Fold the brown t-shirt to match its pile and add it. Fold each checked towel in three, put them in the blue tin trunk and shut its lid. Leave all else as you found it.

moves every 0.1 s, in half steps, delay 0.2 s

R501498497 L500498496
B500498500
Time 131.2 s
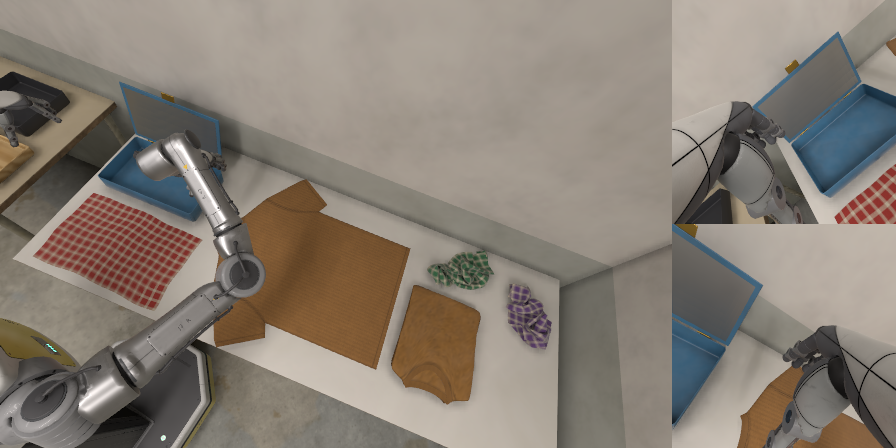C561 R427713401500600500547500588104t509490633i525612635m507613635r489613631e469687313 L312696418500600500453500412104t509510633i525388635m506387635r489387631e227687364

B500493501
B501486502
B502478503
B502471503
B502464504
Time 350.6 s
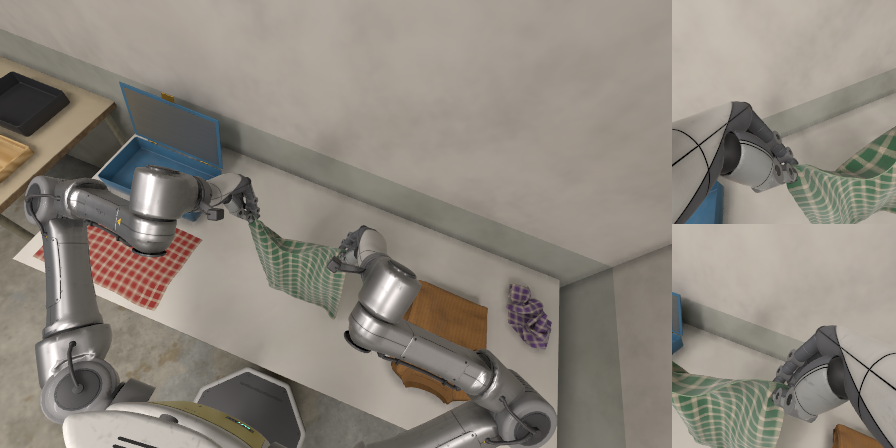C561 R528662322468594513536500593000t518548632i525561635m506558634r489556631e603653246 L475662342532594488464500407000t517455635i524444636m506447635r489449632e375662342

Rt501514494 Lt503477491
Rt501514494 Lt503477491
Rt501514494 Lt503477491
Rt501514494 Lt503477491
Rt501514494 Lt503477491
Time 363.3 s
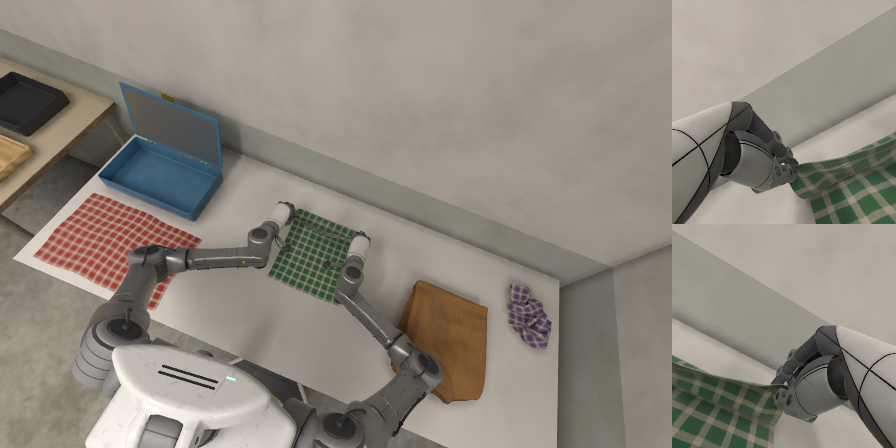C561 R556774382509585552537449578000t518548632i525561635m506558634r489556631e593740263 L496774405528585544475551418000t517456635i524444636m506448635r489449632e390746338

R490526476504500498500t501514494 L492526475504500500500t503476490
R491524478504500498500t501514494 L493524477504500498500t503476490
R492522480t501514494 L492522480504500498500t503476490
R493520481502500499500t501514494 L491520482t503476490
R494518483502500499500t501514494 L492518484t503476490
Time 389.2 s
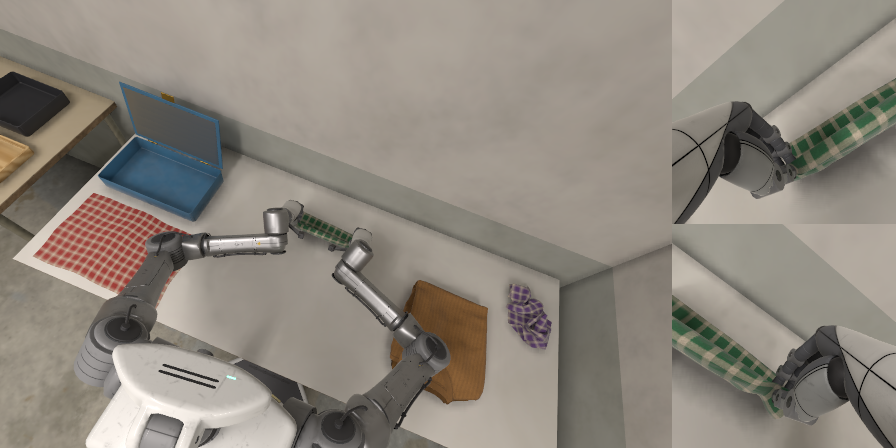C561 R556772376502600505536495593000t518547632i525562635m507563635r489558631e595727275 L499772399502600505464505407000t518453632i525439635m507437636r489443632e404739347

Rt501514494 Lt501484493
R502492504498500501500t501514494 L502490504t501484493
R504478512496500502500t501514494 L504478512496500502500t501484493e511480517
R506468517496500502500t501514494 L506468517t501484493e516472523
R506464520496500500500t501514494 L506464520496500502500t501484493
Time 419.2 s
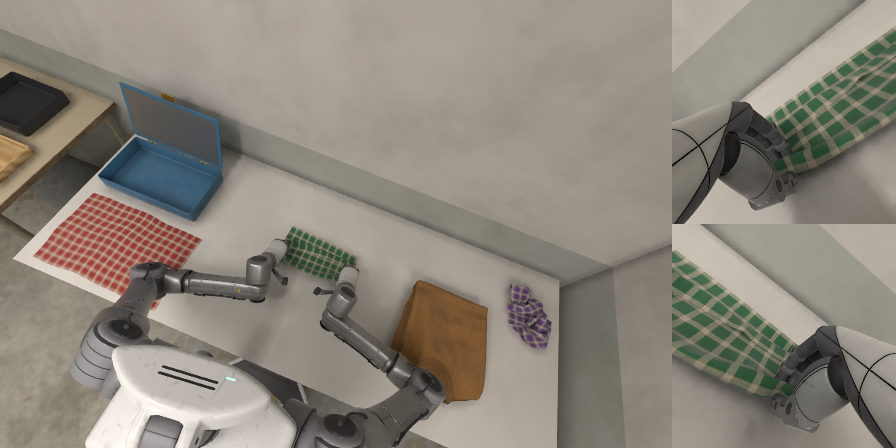C561 R547790348504599511536488593016t517540631i524570634m507573634r489573631e595742252 L489790368504599512464512407024t516466632i524427635m507425635r489424632e390755329

R500498500t499495501i500502501m500501501r500502500 L500500500i500501500
Rt499494501i500503501m500502501r500506500
Rt499494501i500503501m500503501r500507500 Lt500503501
Rt499495501i500502500r500504500
Rt499495501m500501500 L499502498
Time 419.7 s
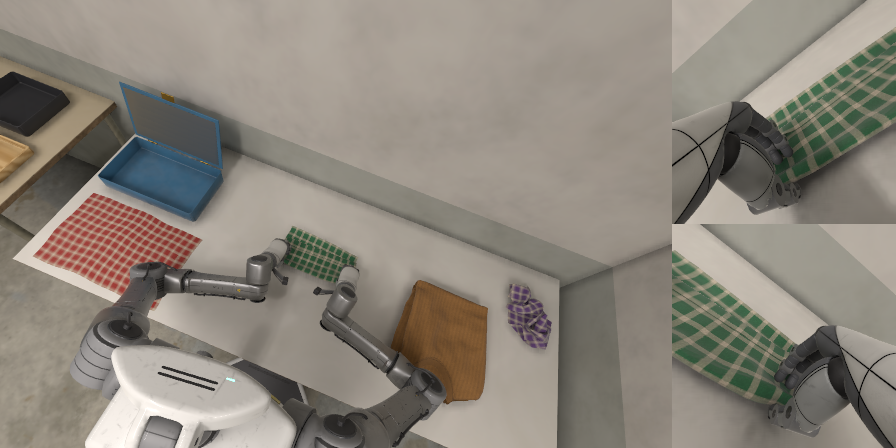C561 R548790348504599511536488593028t515530634i525574635m507574635r489572631e595742252 L489789368504599512465512407033t515473634i525424636m507424635r489424632e390754329

hold
Rt499495500
R500502500t500499500i500498500m500498500r500498500 Lt500499500i500501500r500502500
Rt500501500i500499500m500499500 L500502500t500494499i500504499m500502500
Rt501507499i500497499m500498499r500495500 Lt501490498i500506499m500503499
Rt501512498i499495499m500498499r500495500 Lt501489498i499506499m500503499
Rt501513497i499495499m500497499 Lt499504500i500499500m500501500
Rt500507499 Li500497501m500499501
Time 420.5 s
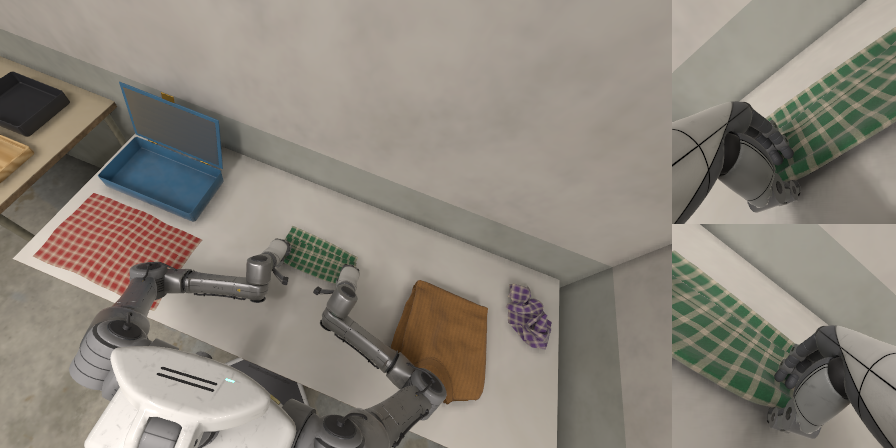C561 R548789349504599511536488593033t515526634i525575635m507575635r489575631e595742252 L489789368504599511464512407028t515471634i525427635m507426635r489426632e390754329

Rt499501500i500499500r500498500 Lm500499501
Rt499497501r500498500 Lt499505501
Rt499500500i500499500m500499500r500498500 Lt499502501i500501500r500503500
R498498501t499500500r500498500 Lt500496500i500504499m500502499r500506500
Rt499499500 Lt501489498i500507498m500504499r500506500
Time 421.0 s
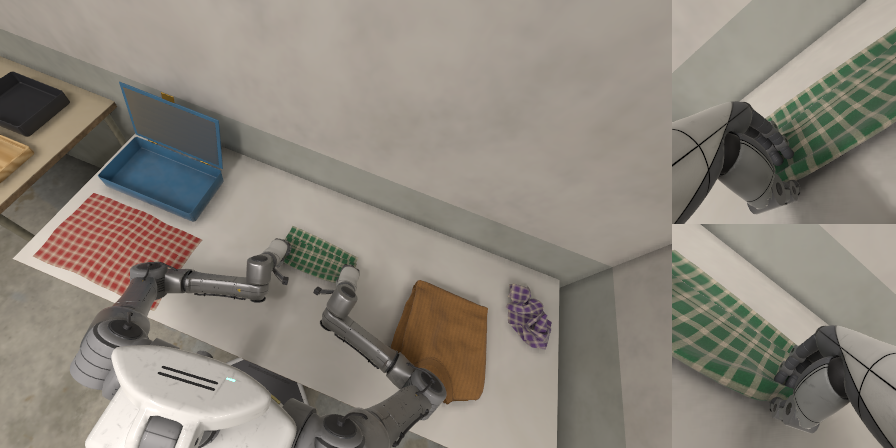C561 R548790349504599511536488593019t516536633i524570635m507572634r489569631e595742252 L489789368504599512465512407028t515471633i525427636m507427635r489426631e390755329

Rt499498501i501501501m500500501 Lt501484495i499509497m500506498r500505500
Rt499499500i501500500 Lt500490497i499506499m500504499
Rt500506499i500497499m500498500 L500498500t500488497i499507499m500505499r500502500
R500498500t501513496i499492498m500495499r500499500 Lt500491497i500506498m500504499r500502500
Rt501518494i499490497m500494498 Lt500491497i500506498m500504499r500503500
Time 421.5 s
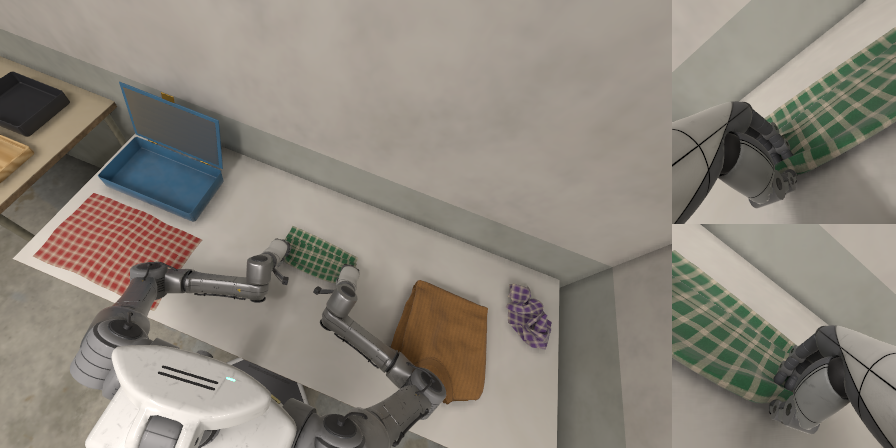C561 R548790349504599511536488593020t516534633i525570635m507571635r489567631e595742253 L489790368504599512465512407007t518458630i524436633m507432634r489433632e390755329

Rt501515495i499491498r500498500 Lt499493498m500504500r500503500
Rt500510497i499493498m500496499r500498500 Lt499494498i499506499
Rt500508497i499493498 Lt500491497i499507498m500504499r500502500
Rt500509496i499492497m499496499r500498500 L498500501t500491497i499508498m500504499r500502500
R500500500t500510497m499496499r500498500 Lt500490496i499509497m500505498r500503500
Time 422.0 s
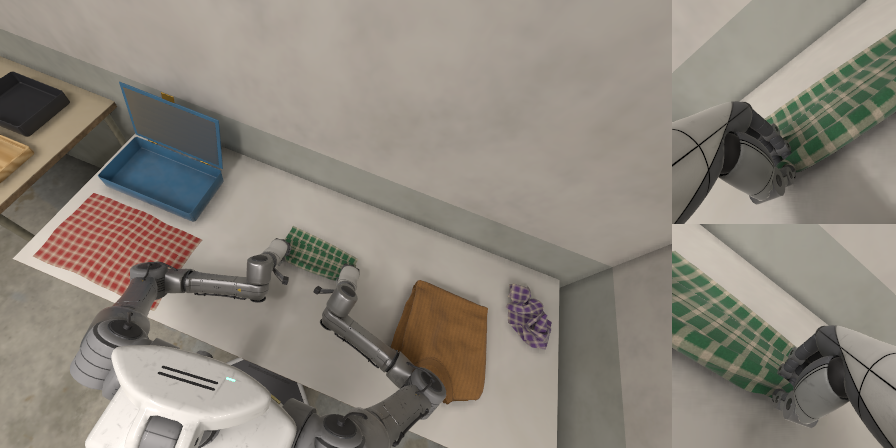C561 R548790349504599511536488593002t518547630i524564634m507566634r489565631e595742253 L489790369504599512465513407000t518454630i524438634m507436634r489437632e390754329

Rt500510497 Lt500489496
Rt500510497i499491498m500496499 Lt500489496i499509497m499505499r500502500
Rt500510496m500495499r500499500 Lt500489496
Rt500511496i499489497r500498500 Lt500488496i499510497
Rt500512495m500494498 L500500500t500487495m500505498r500501500
Rt500512495i499489496r500498500 Lt501487495i498511496m500506498
Rt500513495m500494498 Lt501486495i498511496r500502500
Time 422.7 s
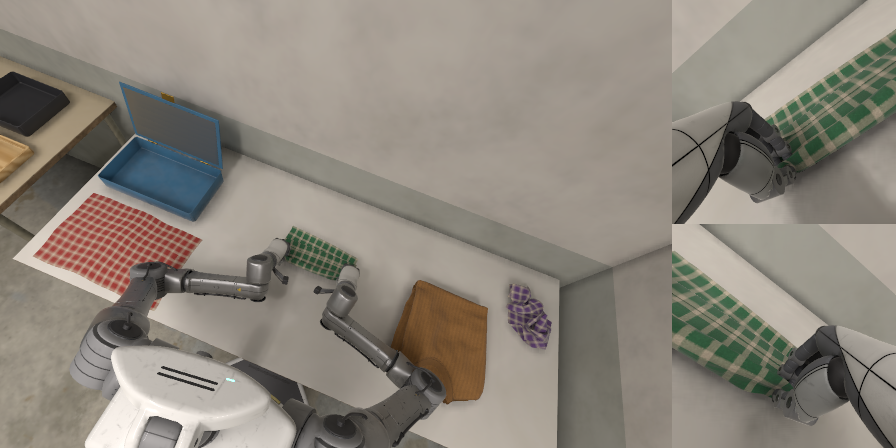C561 R548790349504599511536488593001t518547631i524564635m506565635r489561631e595742253 L489789369505599512464513407000t518454631i525439634m506438635r489441632e390754329

Rt500513495 Lt501486495
Rt501513495 L499500498t501486494m500506498
Rt501513495i499488496r500499500 Lt501486494i499512496
Rt501513494 Lt501486494r500501500
Rt501513495m500493498 Lt501486494m500507497
Rt501513495 Lt501485494i498512495
R499498498t501514494 Lt501485494
R500494500t501514494i498488496m500493497r500499500 L500494500498500501500t501485493
R500488500t501514494 L501488502t501485493
R501482502498500501500t501514494e506486512 L502482504498500501500t501485493
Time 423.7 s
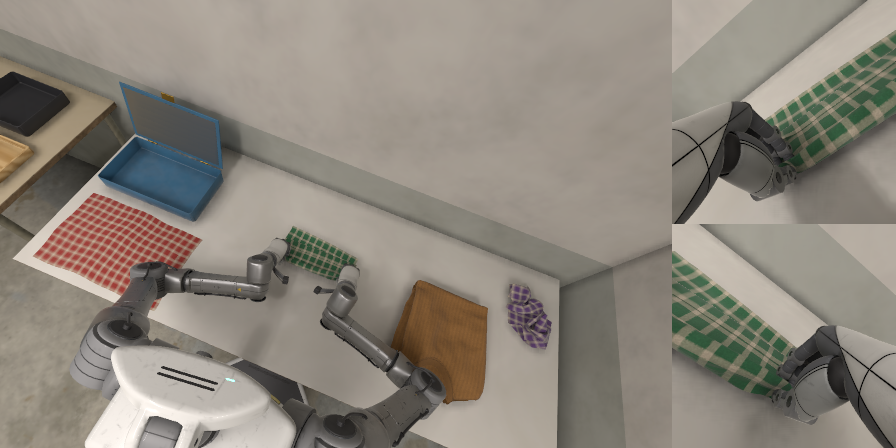C561 R548789349504599511536488593001t518547632i525563635m506564635r489559631e595742253 L489789369504599512465513407000t518454632i525440635m506438635r489444632e391754329

R500478504t501515494 L502478504498500501500t501485494
R500476504496500502500t501515494 L501476506498500501500t501485494e506484520
R501472506t501515494i498487495 L502474508496500502500t501485494
R504470507498500501500t501515494m499493497 L503472510t501485494
R505470509496500502500t501515494 L504470512496500502500t501485494
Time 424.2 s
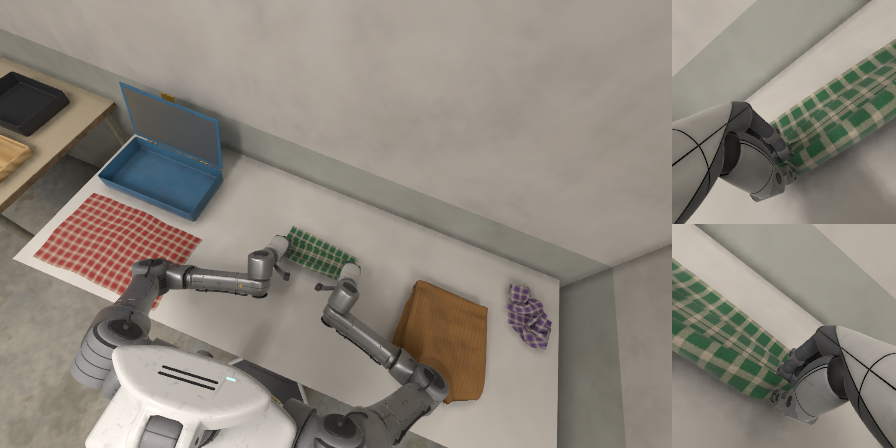C561 R548785350503599509536490593001t518547632i525563635m507564635r489558631e596740255 L490785370504599510464511407000t518454632i525440635m506438635r489444632e392752332

R504466512t501515494 L506466515t501485494
R504464516496500500500t501515493 L507462519496500502500t501485494
R506462515496500500500t501515493 L507462519t501485494
R504460516t501515493e508472525 L506462520496500500500t501485494
R502474508498500501500t501515494 L504476512t501485493
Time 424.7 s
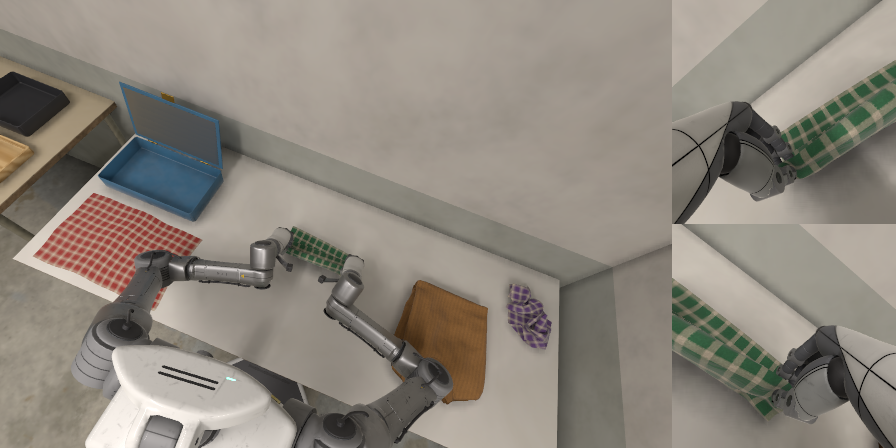C561 R549777353502600506536493593001t518547632i525563635m506564635r489558631e598735259 L491777374502600507464507407000t518454632i525440635m506438635r489444632e395748337

Rt501515494 L502488504500500500500t501485493
Rt501515494 Lt501485493
Rt501515493 Lt501484494
R500498500t501515493 Lt501484494
Rt501515493 Lt501484494
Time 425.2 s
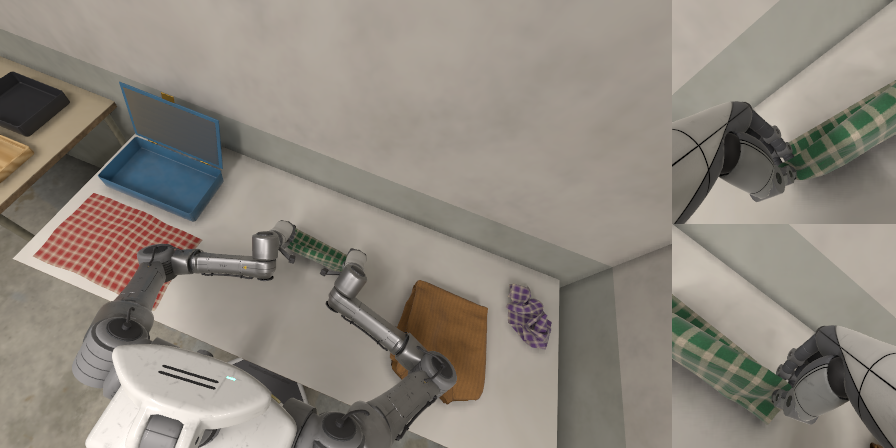C561 R550772356502600505536495593001t518547632i525563635m506564635r489558631e599731263 L493772377502600505464505407000t518454632i525440635m506438635r489444632e397746340

Rt501515494 Lt501484493m500507497r500501500
Rt501515494m500493497 Lt501484493
Rt501515494 Lt501484493
R501490502t501515494 L500490504t501484493
R503476510t501515493 L502478512t501484493
R506468515498500501500t501515493 L506468520498500501500t501484493
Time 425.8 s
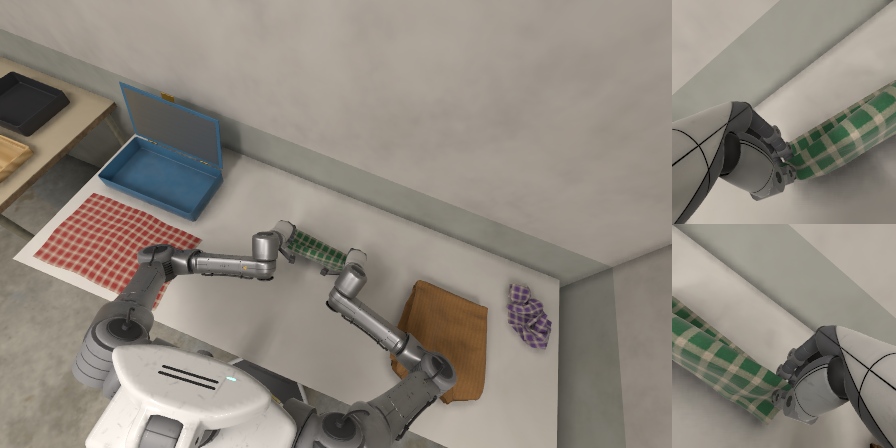C561 R550772356502600505536495593001t518546632i525563635m506564635r489558631e599731263 L493772377502600505464505407000t518454632i525440635m507438635r489445632e397746340

R506466517t501515493 L508464520t501485493
R506464517t501515494 L507462519t501484493e515474524
R506460515t501515494 L506462517t501484493
R505460513t501515494 L506460515500500500500t501484493
R506460515t501515493 L506458517t501484493
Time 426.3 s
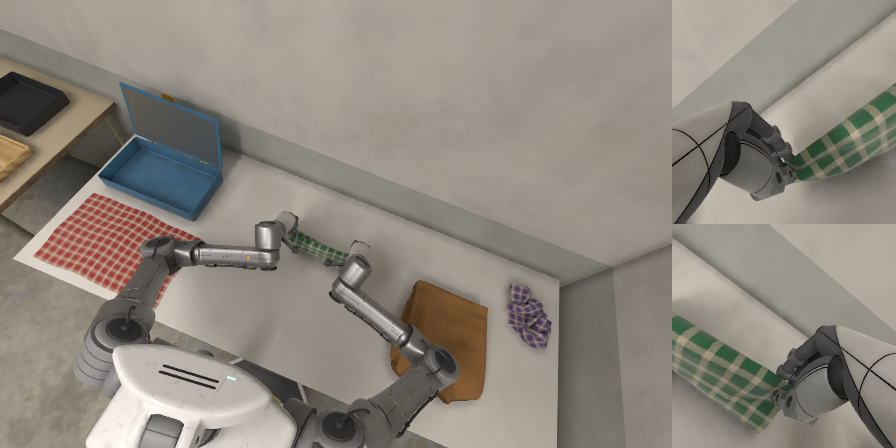C561 R552764360501600504536496593001t518546632i525563635m506563635r489558631e600727267 L495764382501600504464504407000t518454632i525440635m507438635r489445632e400741344

R506460515t501515493 L506460517t501484493
R506458515498500501500t501515494 L506458517500500500500t501484493
R506456515t501515494 L504456516t501484493
R506452517t501515494e503468523 L506452515t501484493
R506454515t501515493e504468521 L505454513t501484493
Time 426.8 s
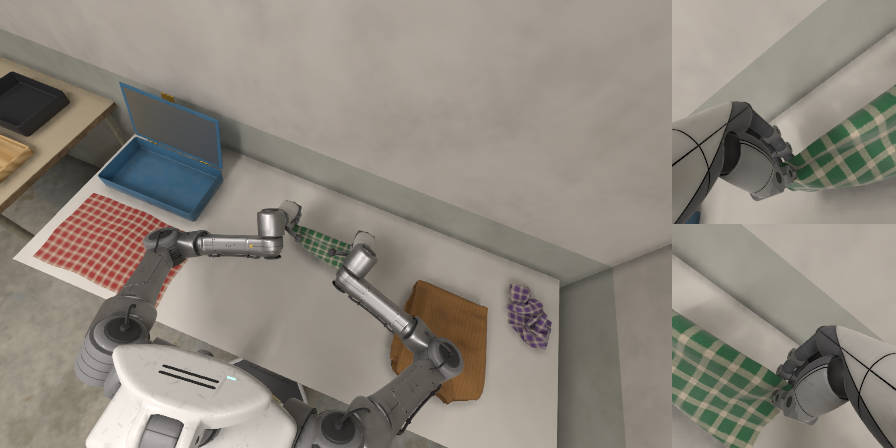C561 R554754365501600503536497593001t518546632i525563635m506563635r489558631e601722271 L496753387501600503464504407000t518454632i525440635m507438635r489445632e403736349

R505454513t501515493 L505454513t501484493
R504456512t501515493 L505458513t501484493
R504458512t501515494 L504458512t501484493
R504462512t501515494 L503462510t501484493
R503462510t501515494 L503462510t501484493e510472515
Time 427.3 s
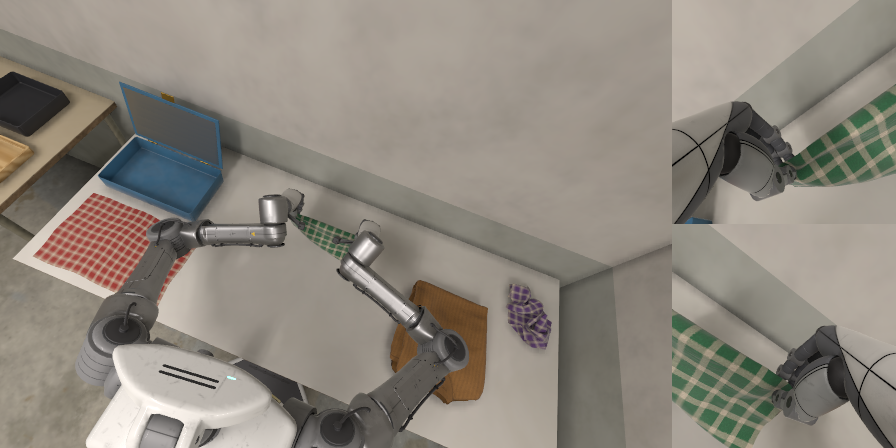C561 R555742369501600503536497593001t518546632i525563635m506563635r489558631e601714276 L498742391501600503464504407000t518454632i525440635m507438635r489445632e407729354

R502462508t501515494 L502464508t501484493
R502464508t501515493 L502464508t501484493
R500476504t501515493 L500474504t501484493
R499486503t501515493 L501486502t501484493
R499496498t501515494 L499496498t501484493
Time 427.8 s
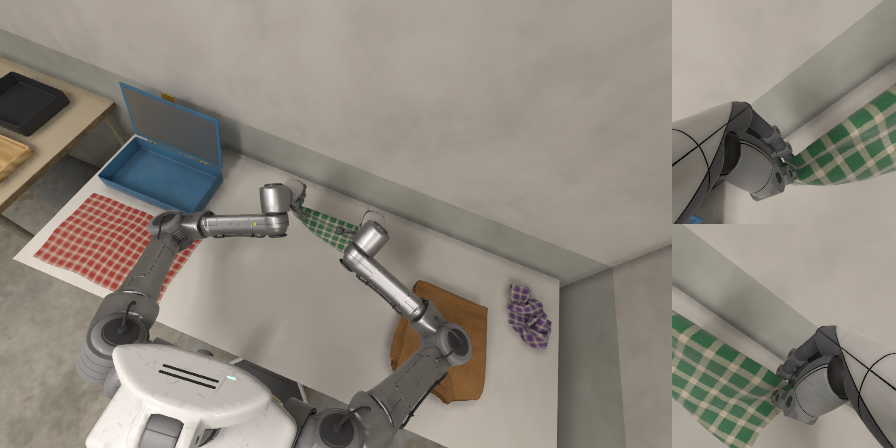C561 R557733372501600503536497593001t518546632i525563635m506563635r489558631e601709279 L499733394501600504464504407000t518454632i525440635m507438635r489445632e410723357

Rt501515494 Lt501484493
Rt501516494 Lt501484493
Rt501515494 Lt501484493
Rt501515493 Lt501484493
Rt501515493 Lt501484493
Rt501515493 Lt501484493 B500502500
Rt501515494 Lt501484493 B500508500
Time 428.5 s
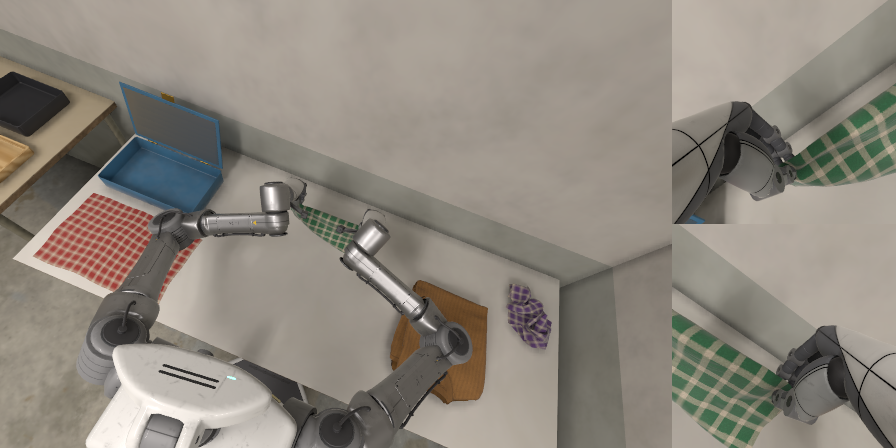C561 R557732372501600503536497593001t518546632i525563635m506563635r489558631e601708280 L499732394501600504464504407000t518454632i525440635m507438635r489445632e410722358

Rt501515494 Lt501484493 B500516500
Rt501516494 Lt501484493 B500525500
Rt501516494 Lt501484493 B500533500
Rt501515493 Lt501484493 B500541500
Rt501515493r500499500 Lt501484493 B500548500
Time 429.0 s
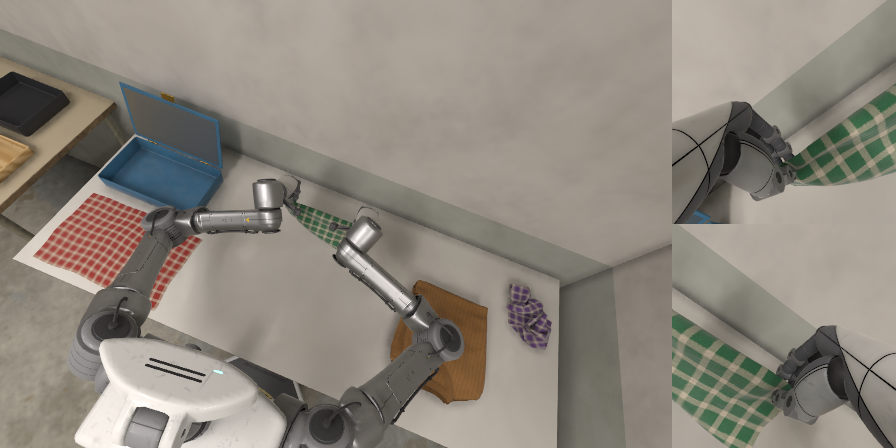C561 R550732375501600503536497593001t518546632i525563635m506563635r489558631e595708282 L492732397501600504464504407000t518454632i525440635m507438635r489445632e404722360

Rt501515493 Lt501484493 B500554500
Rt501516494 Lt501484493 B500560500
Rt501516494 Lt501484493 B500564501
Rt501516493 Lt501484493 B500567501
Rt501516493 Lt501484493 B500570500
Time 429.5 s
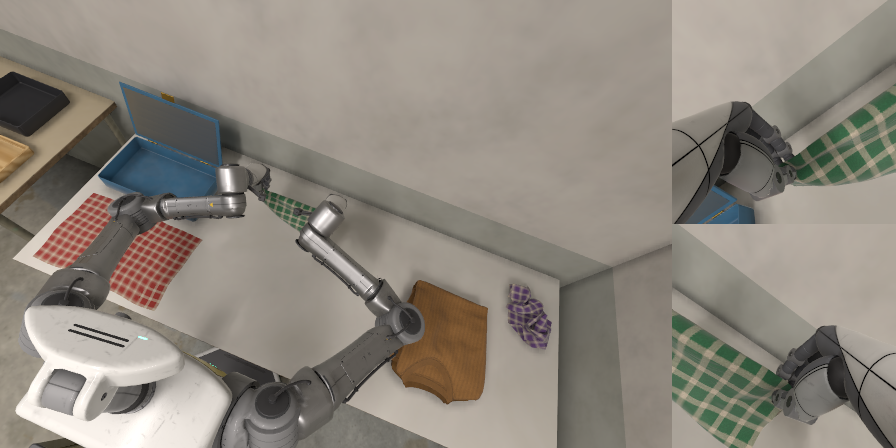C561 R523732385501600503536497593001t518546632i525563635m506563635r489557631e571708292 L466732407501600504464504407000t518454632i525440635m507438635r489445632e380722369

Rt501516493m500492497 Lt501484493 B500572500
Rt501516493 Lt501484493 B499572500
Rt501516493 Lt501484493 B499571501
Rt501516493 Lt501484493 B500570500
Rt501516493 Lt501484493 B500567500
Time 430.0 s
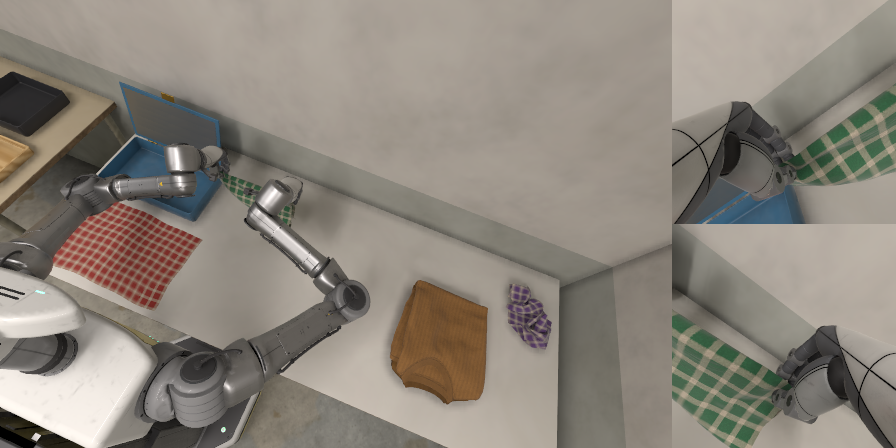C561 R491732397501600503536497593001t518547632i525563635m506563636r489557631e536708305 L434732419501600504464504407000t518454632i525440635m507438635r489445632e345722383

Rt501516493 Lt501484493 B500563500
Rt501516493 Lt501484493 B500559501
Rt501516493 Lt501484493 B500553500
Rt501516493 Lt501484493 B500546500
Rt501516493 Lt501484493 B500539500
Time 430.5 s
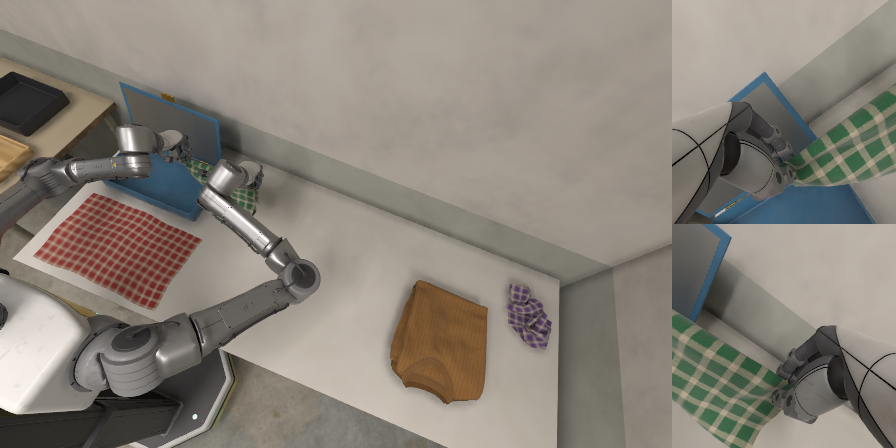C561 R455732411501600503536497593001t518547632i525563635m506563636r489557631e503708318 L398732433501600503464504407000t518454632i525440635m507438635r489445632e312722395

Rt501516493 Lt501484493 B500531500
Rt501516493 Lt501484493 B500523500
Rt501516493 Lt501484493 B500515500
Rt501516493 Lt501484493
Rt501516493 Lt501484493
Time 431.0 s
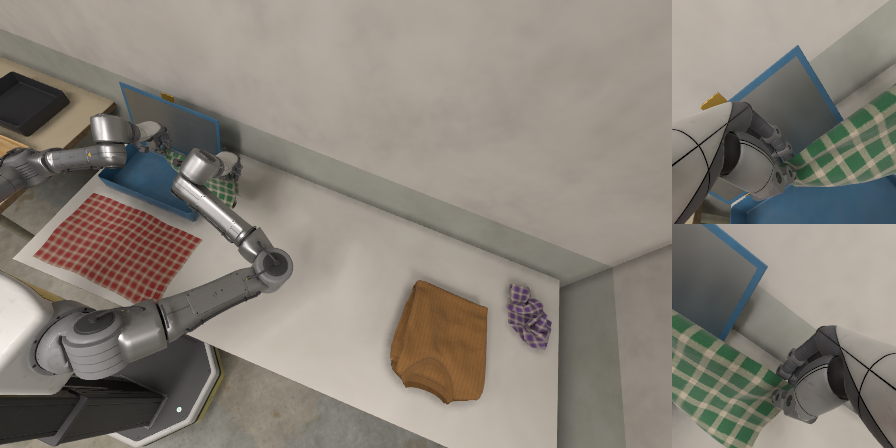C561 R439732417501600503536497593001t518547632i525563635m506563636r489557631e485708325 L382732439501600503464504407000t518454632i525440635m507438635r489445632e294722402

Rt501516493 Lt501484493
Rt501516493 Lt501484493
Rt501516493 Lt501484493
Rt501516493 Lt501484493
Rt501516493 Lt501484493
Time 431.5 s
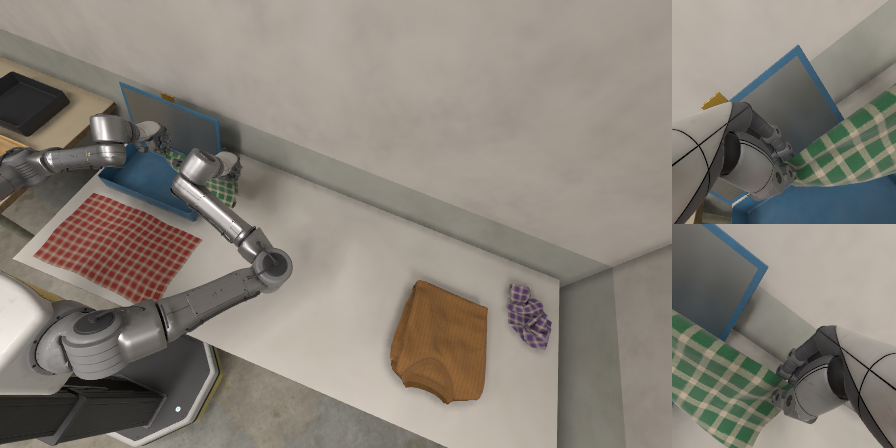C561 R439732417501600503536497593001t518547632i525563635m506563636r489557631e484708325 L382732439501600504464504407000t518454632i525440635m507438635r489445632e293722402

Rt501516493 Lt501484493
Rt501516493 Lt501484493
Rt501516493 Lt501484493
Rt501516493 Lt501484493
R487498505t501516493 L487498505t501484493
R467498515502500499500t501516493 L465498516502500499500t501484493
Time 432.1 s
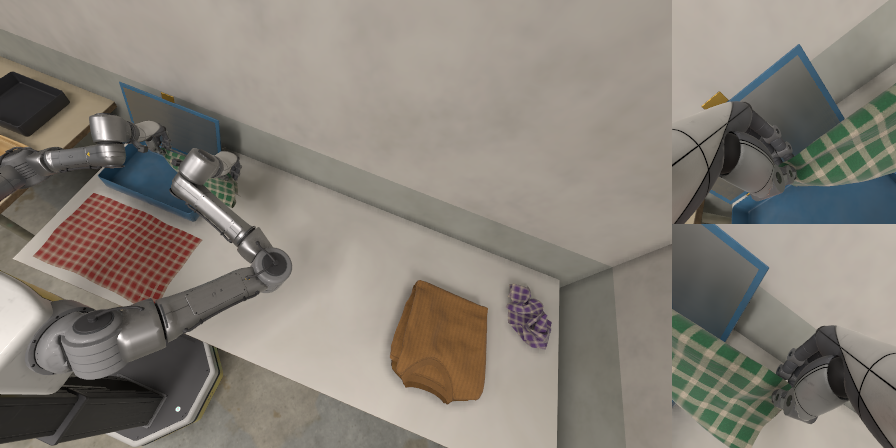C561 R439732417501600503536497593001t518547632i525563635m506563636r489557631e484708325 L382732439501600504464504407000t518454632i525440635m507438635r489445632e293722403

R452500525504500498500t501516493 L450500526504500498500t501484493
R447498528504500498500t501516493 L445500528504500498500t501484493
R447498528504500498500t501516493 L445500528504500498500t501484493
R448500525505500497500t501516493 L447498528504500498500t501484493
R450500526t501516493 L448500525504500498500t501484493
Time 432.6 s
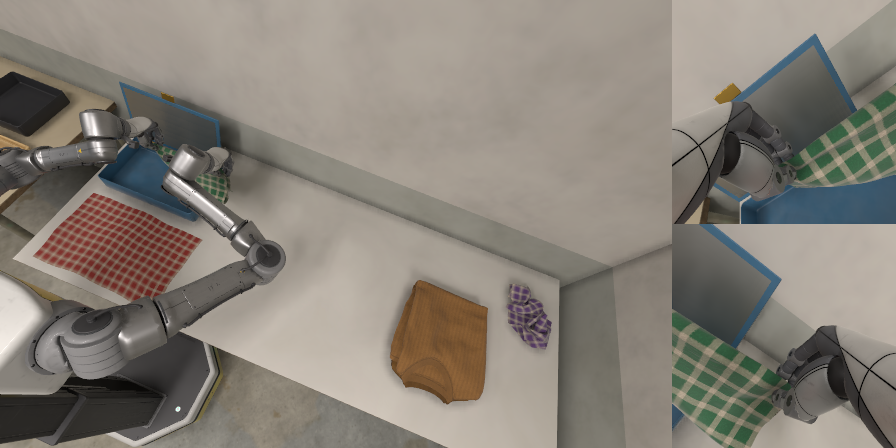C561 R431732422502600505536495593001t518547632i525563635m506563636r489557631e478709332 L373733444502600505464506407000t518454632i525440635m507438635r489445632e285723401

R450498526504500500500t501516493 L448498527504500500500t501484493
R450500526504500500500t501516493e464498534 L447500528504500500500t501484493
R450500526504500498500t501516493 L447500528504500498500t501484493
R450498526504500498500t501516493 L448500525504500498500t501484493
R449500524504500498500t501516493 L448498527t501484493
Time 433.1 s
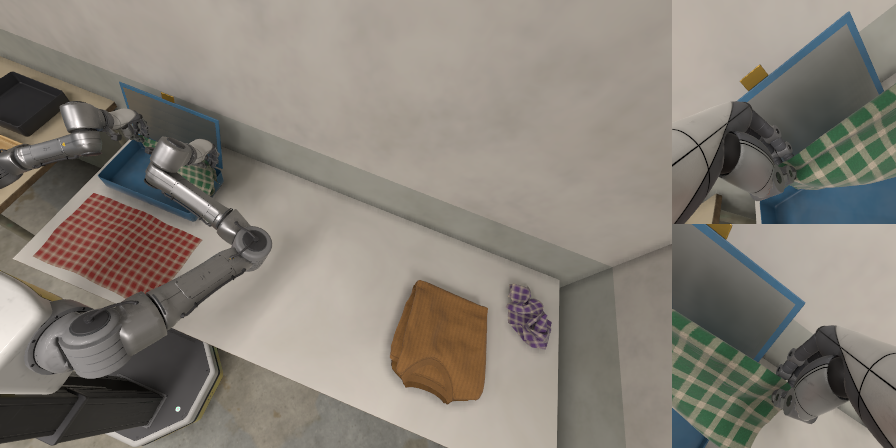C561 R417733430503600508536492593001t518547632i525563635m506563636r489557631e468710342 L359733452503600509464509407000t518454632i525440635m507438635r489445632e272722399

R450498526506500499500t501516493 L448500527504500498500t501484493e459490490
R452500525t501516493 L448498527t501484493
R452498525504498498500t501516493 L448500527504500500500t501484493
R452498525504498498500t501516493 L448498527504500500500t501484493
R464500518504500500500t501516493e468492521 L461498520t501484493
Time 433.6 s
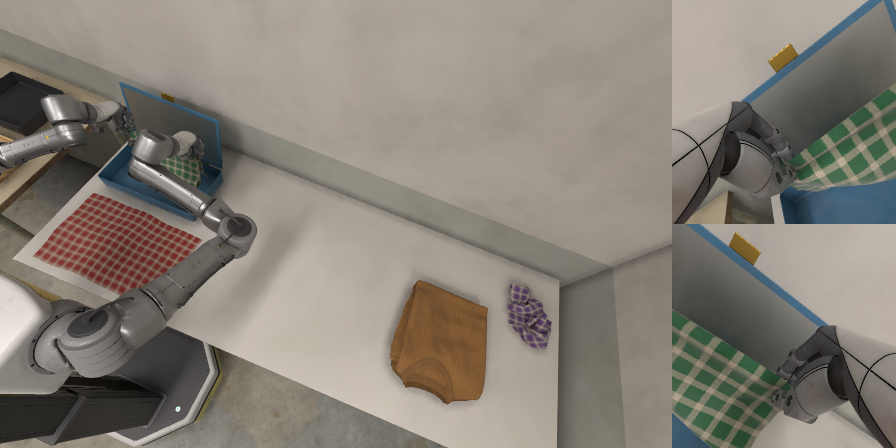C561 R404733438504599511536488593001t518547632i525563635m506563636r489557631e457710351 L345733460505599511464512407000t518454632i525440635m507438635r489445632e260721395

R483498506t501516493 L481498507502500499500t501484493
Rt501516493 Lt501484493
Rt501516493 Lt501484493
Rt501516493 Lt501484493
Rt501516493 Lt501484493
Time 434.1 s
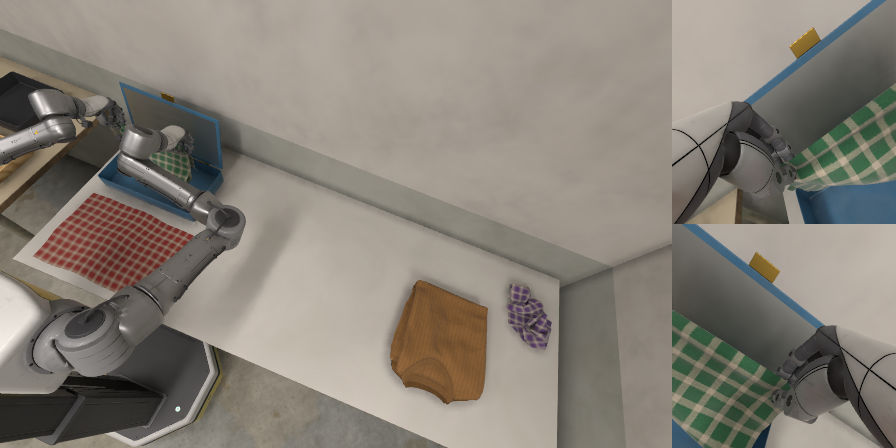C561 R396733442505599513536486592001t518547632i525563635m507563636r489557631e451709355 L337733465505599513464514408000t518454632i525440635m507438635r489445632e254720392

Rt501516493 Lt501484493
Rt501516493 Lt501484493
Rt501516493 Lt501484493
Rt501516493 Lt501484493
R504504500504500498500t501516493 L502502499t501484493
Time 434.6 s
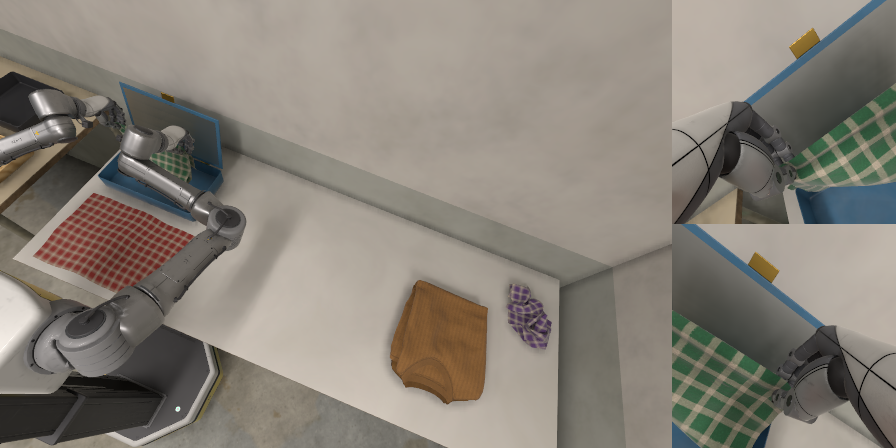C561 R396733442505599513536486592001t518547632i525563635m507563636r489557631e451709355 L337733465505599513464514408000t518454632i525440635m507438635r489445632e254720392

R506518508509500495500t501516493 L501516502t501484493
R507530514515500494500t501516493 L503528505t501484493
R508534516518500495500t501516493 L503532505t501484493
R509532513518500495500t501516493 L505532504t501484493
R508532512517500494500t501516493 L504530503t501484493
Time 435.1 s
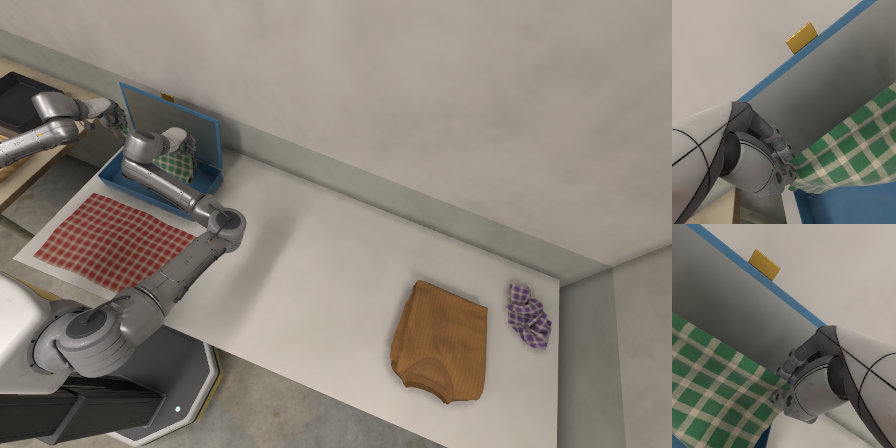C561 R397737444508598519535480591000t518547632i525563635m507563636r489557631e451711354 L337737466505599513464514408000t518454632i525440635m507438635r489445632e254721392

R506530508517500494500t501516493 L503528501t501484493
R505530506515500494500t501515493 L500528500t501484493
R504530503513500495500t501515493 L502528499t501484493
R504528500513500495500t501515493 L502526499t501484493
R504528498512500496500t501516493e500518491 L501524497t501484493
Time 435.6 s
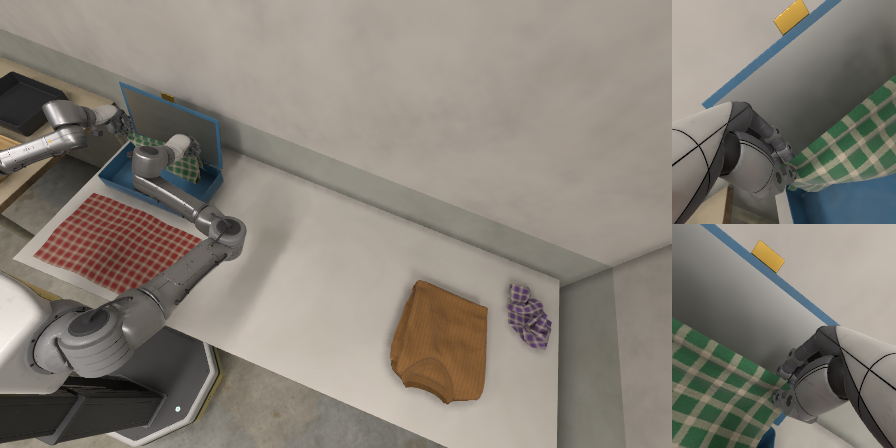C561 R399745448513594532534465587000t518547632i526563635m507564636r489557631e451718351 L338746467505599513464514408000t518454632i525440635m507438635r489445632e255726390

R501526497512500496500t501516494e498514492 L500524496t501484493
R501526497510500497500t501516494 L498524496t501484493
R503524496508500498500t501516493 L499522498t501484493
R502522495t501516493i497486495 L501520497t501484493
R501520493t501516493 L500518496t501484493
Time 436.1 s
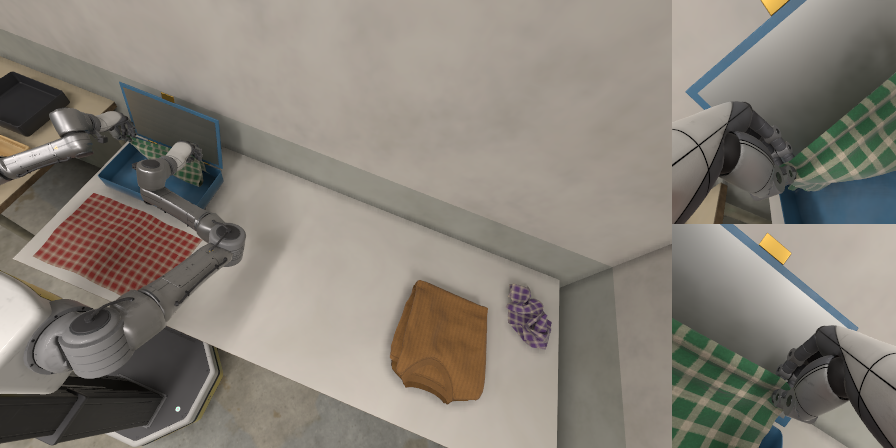C561 R399752449516590541532456584000t518547632i526563635m507563636r489557631e450723348 L338752467505599513464514408000t518454632i525440635m507438635r489445632e255729388

R499520489502500499500t501516493 L497518490t501484493
R496518484t501516494 L494518485502500499500t501484493
R494516480t501516494 L494516480t501484493
R494516476t501516493 L493514479504498498500t501484493
R492516472t501516493r500499500e503512492 L492512475t501484493
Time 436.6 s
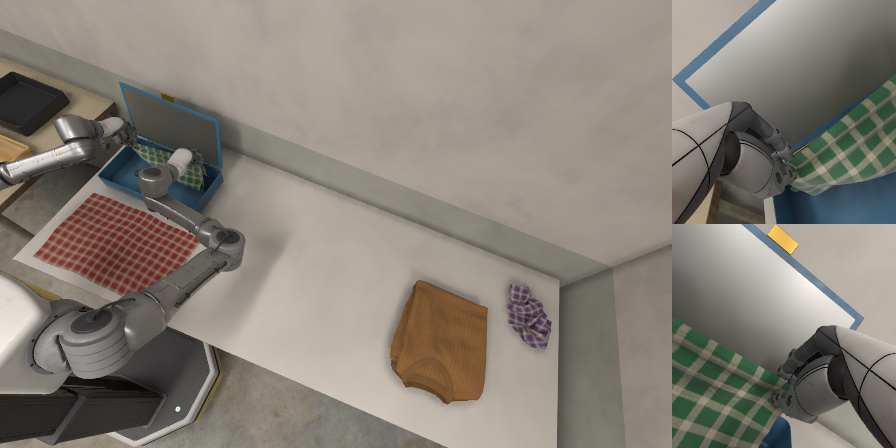C561 R398758448517588544531453582000t518547632i525564636m507563636r489557631e450727346 L338759466505599513464515408000t518454632i525440635m507438635r489445632e255732385

R491514469t501516493m500492496e503510492 L491514473504500500500t501484493
R492510472t501516493 L492510475t501484493
R495504482t501516493 Lt501484493
Rt501516493 Lt501484493
Rt501516493 Lt501484493
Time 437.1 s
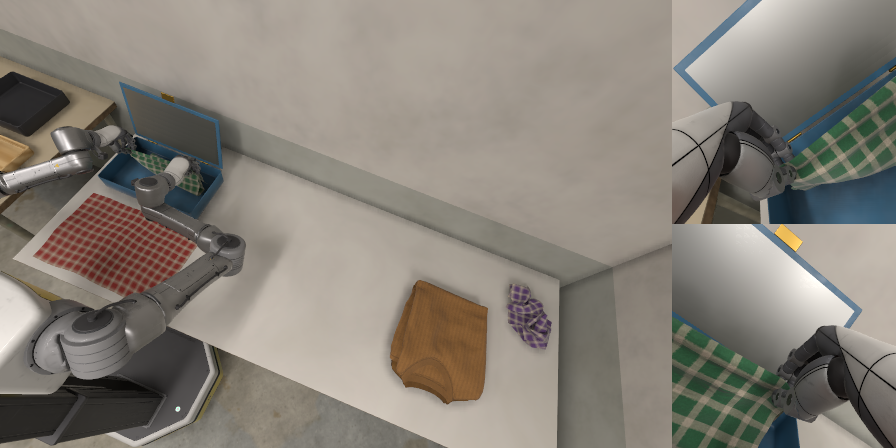C561 R396763441517588544531453582000t518547632i525564636m507563636r489556631e450731344 L335763460506598516465518408000t518454632i525440635m507438635r489445632e251736380

Rt501516493 L501498497t501484493
R503498496t501516493 Lt501484493
Rt501516493 Lt501484493
Rt501516493 Lt501484493
Rt501516493 Lt501484493
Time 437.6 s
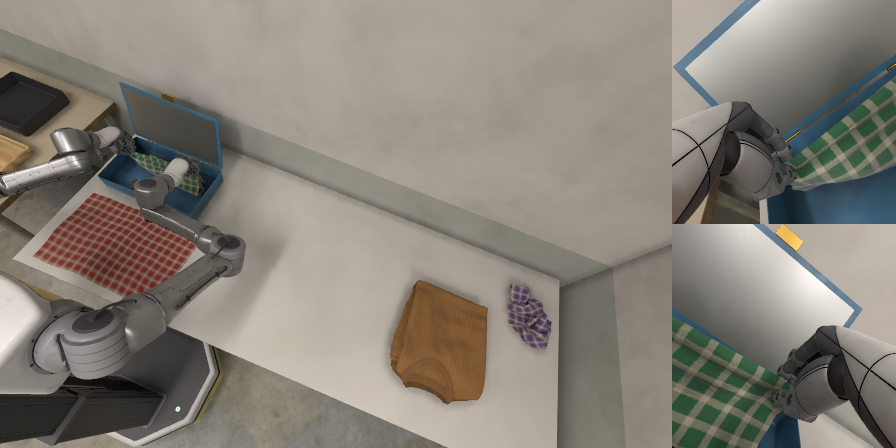C561 R396763441517588544531453582000t518547632i525564636m507563636r489556631e450731343 L335763460506598516465517408000t518454632i525440635m507438635r489445632e251737379

Rt501516493 Lt501484493
Rt501516493 Lt501484493
R504490503504500500500t501516493 L500496500502500499500t501484493
R505478509510500497500t501516493 L501492502t501484493
R505474513513500495500t501516493 L504490503504500498500t501484493
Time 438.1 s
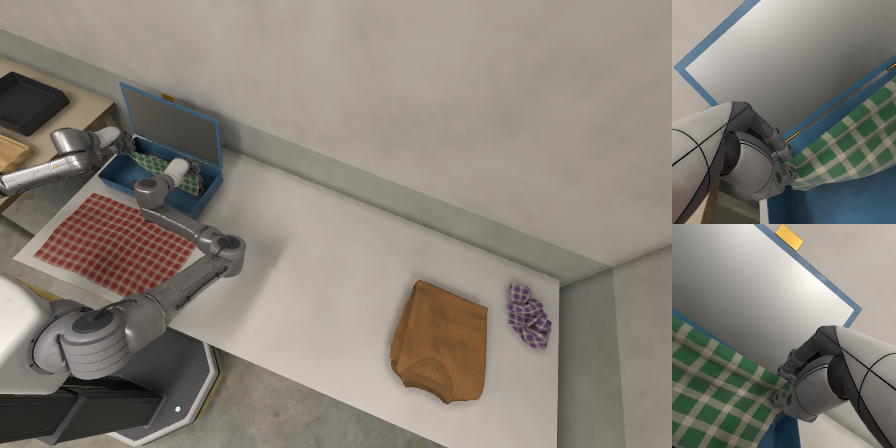C561 R396763441517588544531453582000t518547632i525564636m507563636r489556631e450731343 L335763460506598516465517408000t518454632i525440635m507438635r489445632e251737379

R506476515513500495500t501516493 L504490503t501484493
R506482517512500496500t501516493 L502492504504500498500t501484493
R507486519512500496500t501516493i498485494 L502492504t501484493
R507492523512500496500t501516493e494492510 L503494501504500500500t501484493
R509496527512500496500t501516493e490492512 L503494501504500500500t501484493
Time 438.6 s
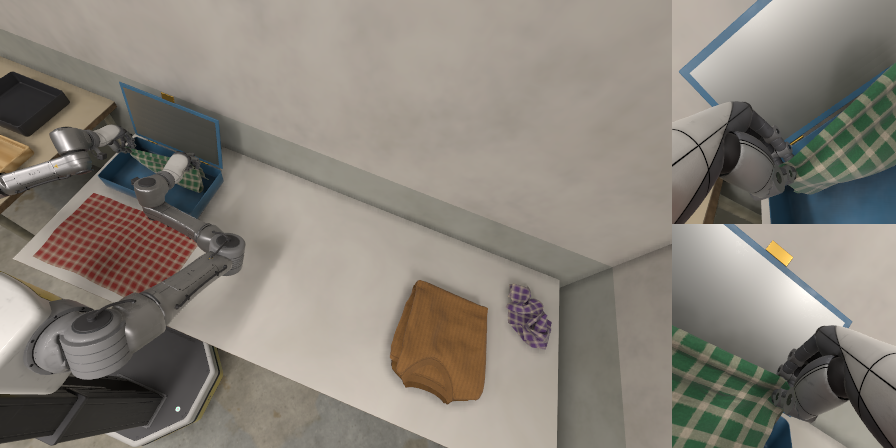C561 R397758445520583552530444577000t518547632i525564636m507563636r489556631e450730344 L336761461508598519465520409000t518454632i525440635m507438635r489445632e251737380

R509498531512500496500t501516493e488494511 L502494504504500498500t501484493
R509500531512500496500t501516493 L502494504504500498500t501484493
R508498525509500495500t501516493 L503496501t501485493
R506498520507500496500t501516493 L502496499503500501500t501485493
R503500510t501516493 Lt501485494
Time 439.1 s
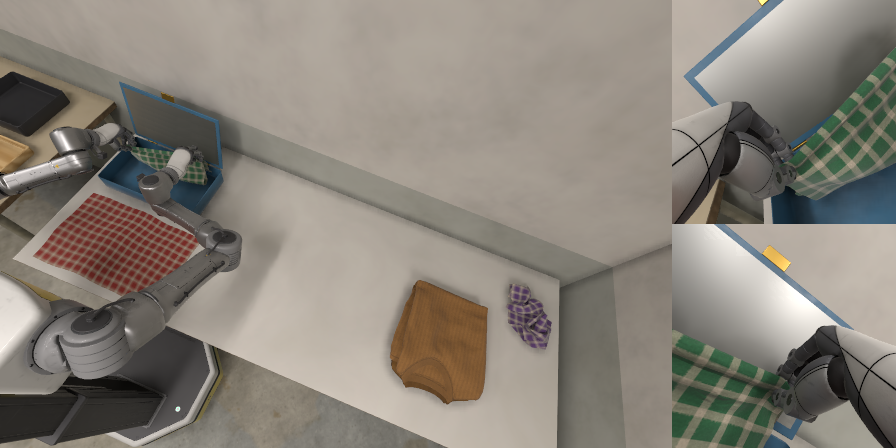C561 R399757453523577560528436572000t518547632i525564636m507563636r489556631e447729347 L336760463509597522465523409000t518454632i525440635m507438635r489445632e251737379

R503504501503500501500t501516493 L498500496t501484494
R503508496t501516493 L498504492t501484494
R502514495t501516493 L497506490t501484493
R499520494t501516493 L496508488t501484493i497513495m499508497
R497524490t501516493 L495510487t501484493e493502495
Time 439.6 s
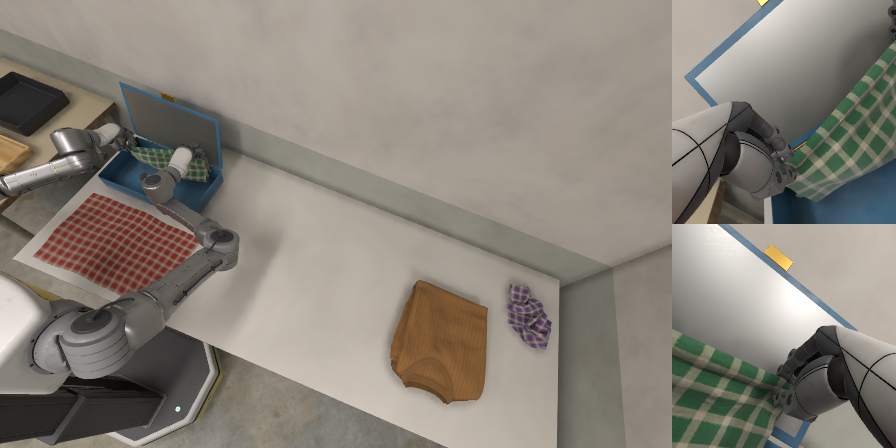C561 R399758456524574562527433569000t518547632i525564636m507563636r489556631e446729347 L336761462509597523465524410000t518454632i525439635m507438635r489445632e251738379

R500518491t501516493 L497508490t501484493
Rt501516493 Lt501484493
Rt501516493 Lt501484493
Rt501516493 Lt501484493
Rt501516493 Lt501484493
